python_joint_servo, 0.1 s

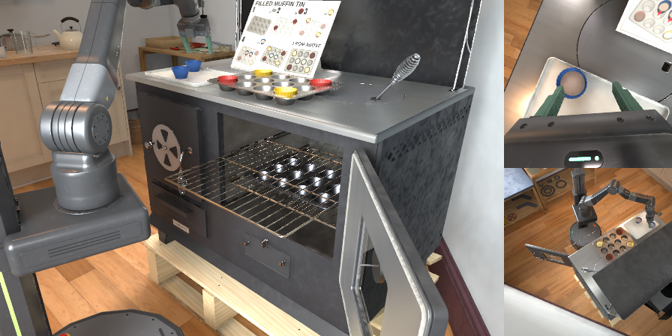R joints -50 49 39 -3 66 7, 598 529 1090, 31 30 -90, 70 -72 0, 82. Torso joints 431. Base. Camera -34 -954 1294, 46 79 -40, 86 -51 0
arm.servo_j([-0.877, 0.856, 0.689, -0.054, 1.154, 0.117])
arm.gripper.move(0.082)
torso.move(0.431)
base.move(0.000, 0.000, 0.000)

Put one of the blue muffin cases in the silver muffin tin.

arm.servo_j([-0.910, 0.886, 0.631, -0.042, 1.177, 0.105])
